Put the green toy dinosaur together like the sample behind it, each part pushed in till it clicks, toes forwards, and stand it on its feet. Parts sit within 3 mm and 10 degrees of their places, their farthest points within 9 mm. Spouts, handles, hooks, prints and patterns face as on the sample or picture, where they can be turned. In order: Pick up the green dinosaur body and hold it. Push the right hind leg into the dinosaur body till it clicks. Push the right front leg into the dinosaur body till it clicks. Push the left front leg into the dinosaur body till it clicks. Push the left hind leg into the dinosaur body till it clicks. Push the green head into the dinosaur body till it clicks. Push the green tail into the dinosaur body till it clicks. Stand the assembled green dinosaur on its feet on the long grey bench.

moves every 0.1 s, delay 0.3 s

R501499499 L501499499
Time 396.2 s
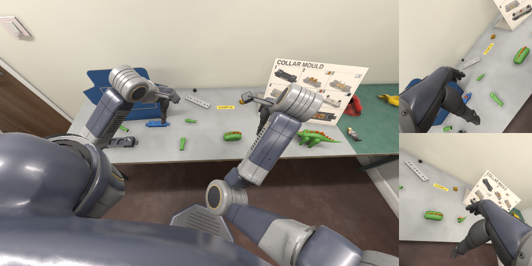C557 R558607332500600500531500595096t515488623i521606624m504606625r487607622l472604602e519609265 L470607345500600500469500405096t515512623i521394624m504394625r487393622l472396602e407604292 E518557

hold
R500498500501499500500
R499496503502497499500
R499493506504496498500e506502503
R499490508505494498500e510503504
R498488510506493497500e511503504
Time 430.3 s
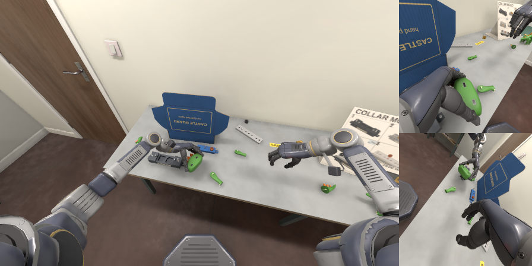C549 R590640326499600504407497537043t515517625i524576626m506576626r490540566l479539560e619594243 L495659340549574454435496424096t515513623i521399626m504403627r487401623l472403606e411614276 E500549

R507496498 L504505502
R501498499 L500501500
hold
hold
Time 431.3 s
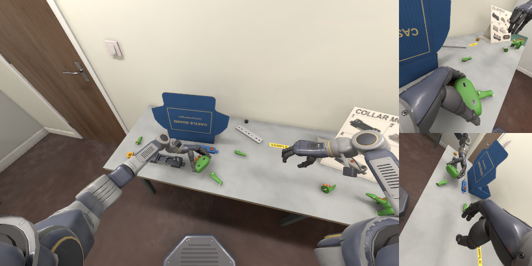C549 R600636326499600504414497551043t515517625i524576626m506576626r490540566l479539560e620592237 L503665342552568447430498429096t515513623i521399626m504403627r487401623l472403606e423614284 E500549

hold
L504499494
L510500487501500501500
L517502479502501501500
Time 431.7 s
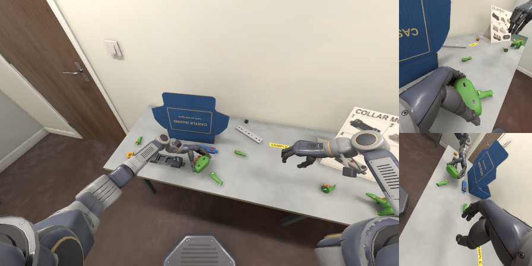C549 R600636326499600504414497551043t515517625i524576626m506576626r490540566l479539560e620592237 L503665342552568447430498429096t515513623i521399626m504403627r487401623l472403606e423614284 E500549

L522504475503501502500e499506490
L520506476503501502500e500505492
L515507482
L508509490501500500500
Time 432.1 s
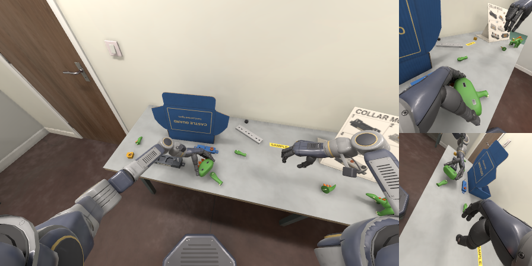C549 R600636326499600504414497551043t515517625i524576626m506576626r490540566l479539560e620592237 L509666335550569448430498429096t515513623i521399626m504403627r487401623l472403606e422616281 E500549

L503509496501500500500
L500507498
L499504498
hold
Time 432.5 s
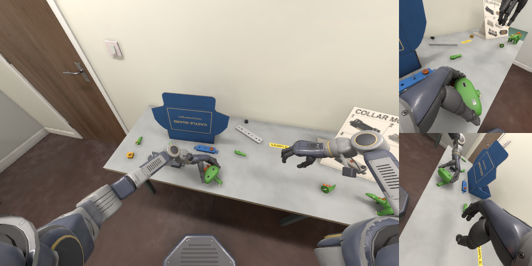C549 R600636326499600504414497551043t515517625i524576626m506576626r490540566l479539560e619592237 L515670329549572450429499429096t515513623i521399626m504403627r487401623l472403606e423619278 E500549

hold
hold
L499501500
L499503500
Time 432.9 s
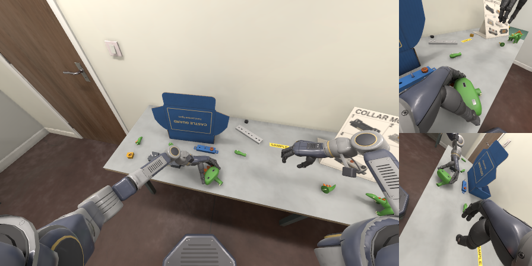C549 R600636326499600504414497551043t515517625i524576626m506576626r490540566l479539560e619592237 L515672329549572450429499429096t515513623i521399626m504403627r487401623l472403606e424619278 E500549

L499505499
L499506499
L499507499
L499508498
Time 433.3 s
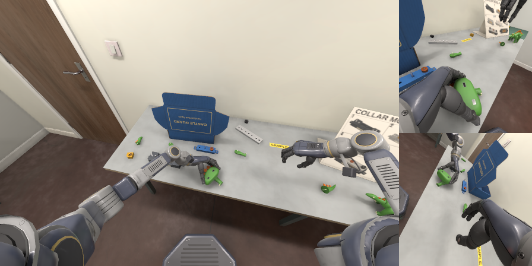C549 R600636326499600504414497551043t515517625i524576626m506576626r490540566l479539560e619592237 L515673329549572450429499430096t515513623i521399626m504403627r487402623l472403606e424620278 E500549

L499508498
Lm499511500r501503500
R499500500 L499504498
L499501497
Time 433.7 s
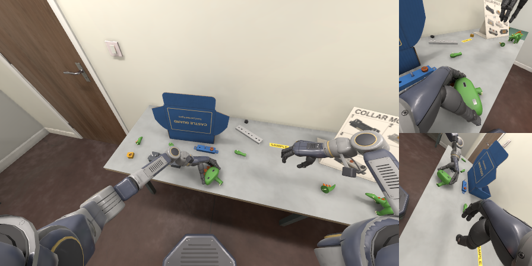C549 R600636326499600505414497551043t515517625i524576626m506576626r490540566l479539560e620593238 L515674330550571451429500429096t517513623i522399626m505404627r488402623l472403606e425620278 E500549

L499495498
L499487498t497469505r500505501
L499476498e490493504
L498468498
L499465499
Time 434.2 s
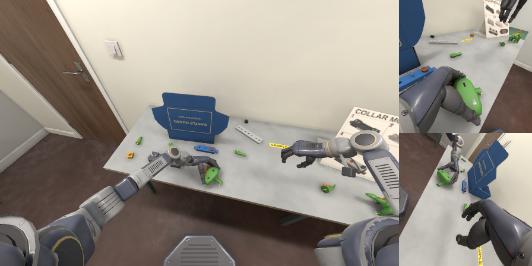C549 R600636326499600504414497551043t515517625i524576626m506576626r490540566l479539560e619593237 L515673330549572450429499429096t515513623i521399626m503403627r488402623l472403606e425620277 E500549

L499465499
L499472499
L499481499
L499490499
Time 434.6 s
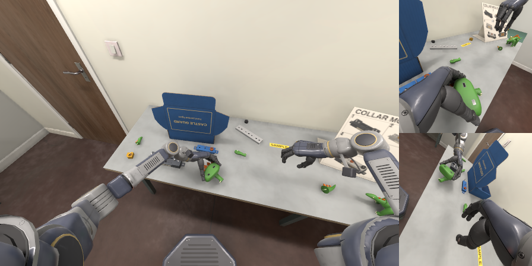C549 R600636326499600504414497551043t515517625i524576626m506576626r490540566l479539560e620593237 L515661329549572450429499429096t514513623i520399626m503403627r488402623l472403606e420617279 E500549

hold
R499499499
hold
hold
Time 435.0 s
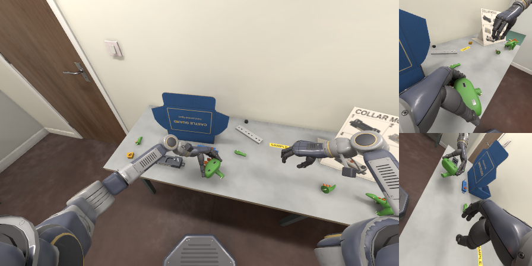C549 R600636326499600504414497551043t515517625i524576626m506576626r490540566l479539560e619593237 L515652329549572450429499429096t514513623i520399626m503403627r488402623l472403606e418615280 E500549

hold
R495500501500502500500 L492495498501498502500m502511500r500504501e491496499
R491502504500504500500 L482489497503496504500
R485504506500506500500 L470482496505494507500
R481506509500508500500 L461478495507492509500
R477508512500510500500e497505506 L456475494507490510500e468489480
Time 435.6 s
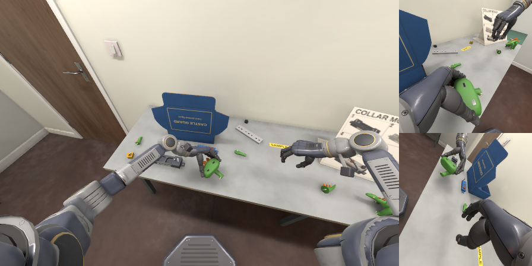C549 R598637326499600504415497553043t515517625i524576626m506576626r490540566l479539560e619593237 L512651329548573452431498428096t514513623i520399626m503403627r487402623l472403606e416615279 E500549

R474510514500511500500e497505507 L455474494507490511500e469486481
R472510515500512500500 L455474494507490511500e472486481
R472510515500512500500 L455474494507490511500e475486481
R473510514500512500500 L455475494507490512500e477485481
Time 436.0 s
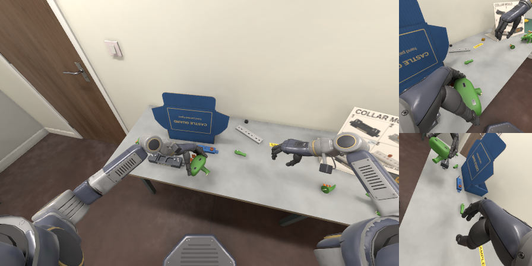C549 R590640332499600504423497564043t515517625i524576626m506576626r490540566l479539560e618595239 L496642328543584466442497419096t514513623i520399626m504403627r487401623l472403606e404612271 E500549

R472510514500512500500 L455475494507491512500e479484481
R472510515500512500500 L456474494507491511500e481483481
R473510515500512500500 L456474494508490511500e482483480
R473510515500512500500 L456475495508490511500e484483480
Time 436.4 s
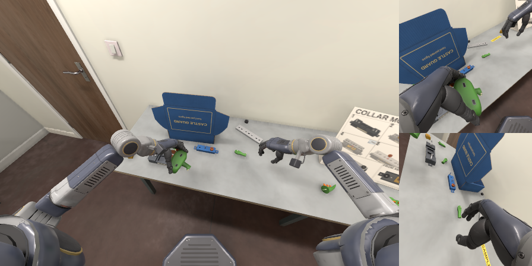C549 R578645338500600503436498577043t515517625i524576626m506576626r490540566l479539560e617598243 L475631326531593482456498410096t514513623i520399626m504403627r487401623l472403606e393605262 E500549

R474510514500512500500 L456475495507490511500
R476509512500511500500 L457476495507490511500
R480507510500509501500 L461478495506491510500
R486505508500507500500 L470482495505493508500
